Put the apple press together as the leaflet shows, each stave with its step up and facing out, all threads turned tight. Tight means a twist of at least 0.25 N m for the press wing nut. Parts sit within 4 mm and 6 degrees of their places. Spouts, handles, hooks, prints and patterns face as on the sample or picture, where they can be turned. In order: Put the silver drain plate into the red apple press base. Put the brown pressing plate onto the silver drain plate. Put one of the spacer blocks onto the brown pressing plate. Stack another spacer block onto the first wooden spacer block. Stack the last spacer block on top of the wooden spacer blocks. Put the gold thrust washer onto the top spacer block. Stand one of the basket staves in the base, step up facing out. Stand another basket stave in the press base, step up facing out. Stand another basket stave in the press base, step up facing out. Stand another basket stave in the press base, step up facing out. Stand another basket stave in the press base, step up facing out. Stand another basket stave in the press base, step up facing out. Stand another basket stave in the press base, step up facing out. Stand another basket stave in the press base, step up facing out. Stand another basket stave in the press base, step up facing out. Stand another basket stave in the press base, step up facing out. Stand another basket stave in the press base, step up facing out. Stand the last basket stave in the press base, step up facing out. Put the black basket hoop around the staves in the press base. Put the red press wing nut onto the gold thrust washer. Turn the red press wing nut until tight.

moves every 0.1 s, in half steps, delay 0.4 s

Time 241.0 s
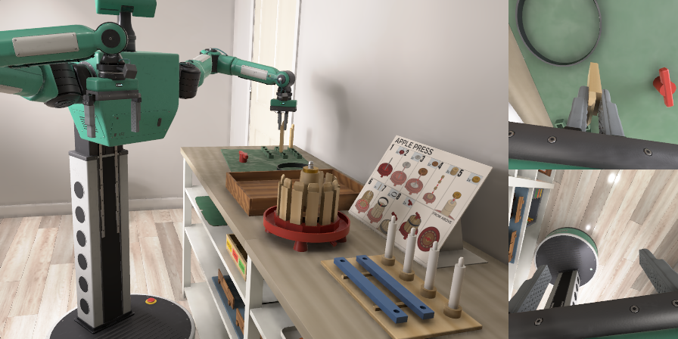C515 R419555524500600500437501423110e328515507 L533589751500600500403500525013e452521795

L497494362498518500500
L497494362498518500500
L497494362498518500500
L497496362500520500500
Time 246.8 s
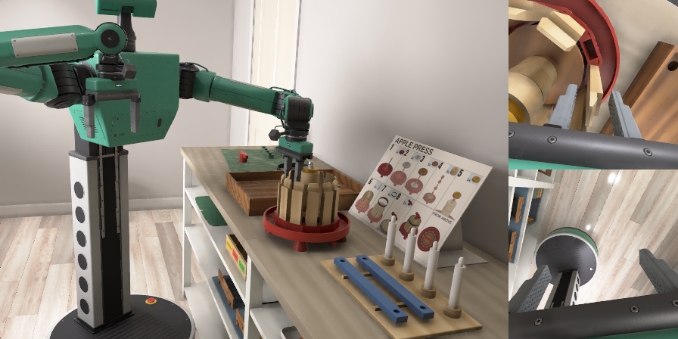C515 R419555524501600500437501423110e328515507 L532600586499600502448498585040e531552678

L499484504498500500500
L499468504
L500444508
L501428515500498500500
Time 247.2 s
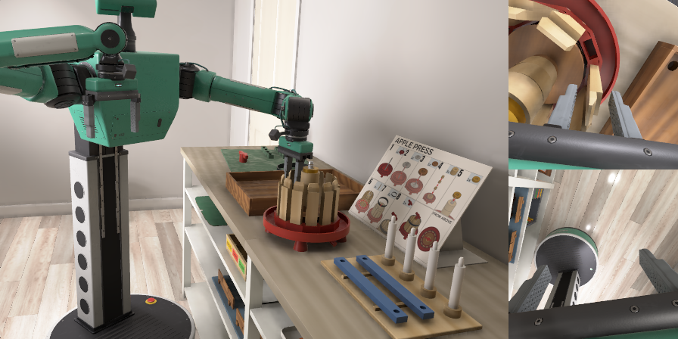C515 R419556524501600500437501423110e327515507 L532600586499600502448498585040e531552678

L501440539500494500500
L503464568500492500500
L507486602500488500500
L509496627500484500500
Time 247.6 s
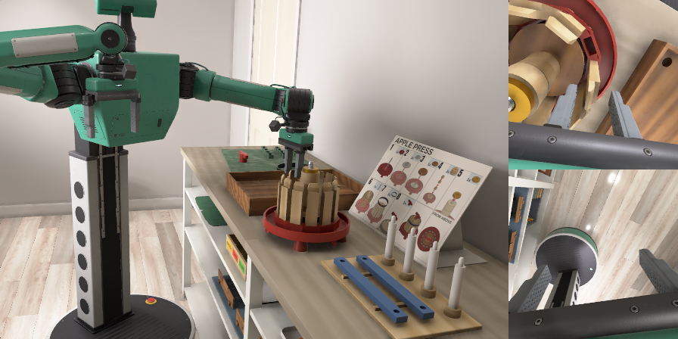C515 R419556524501600500437501423110e327515507 L532592587499600501448499585040e531549679

L508504640500482500500
L508504642500482500500
L508504642500482500500
L508504642501480502500
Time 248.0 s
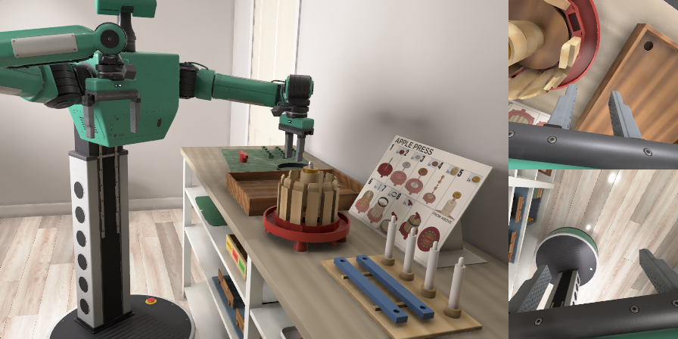C515 R419556524501600501437501423110e328515507 L534585606500600501440499580040e534546697

L508504642501480502500
L508504642500482500500
L508502642500482500500
L508502642502482500500
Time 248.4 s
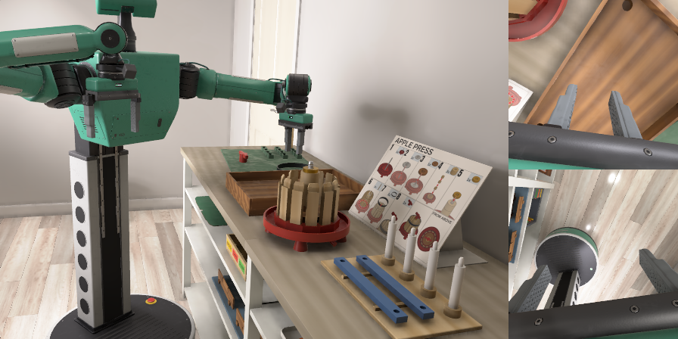C515 R419555524501600501437501423110e327515507 L536586635500600500430500571040e529546727

L508502640502482500500
L507504639500482500500
L507502639500480500500
L507502639500480500500
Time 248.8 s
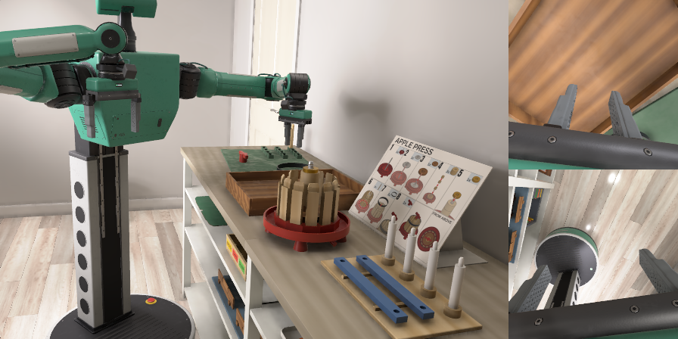C515 R419555524501600500437501423110e328515507 L538586661500600500422500563040e520543748

L509502638500482500500e405466572
L509502638500482500500e406470560
L509502638500482500500
L508502642502482500500
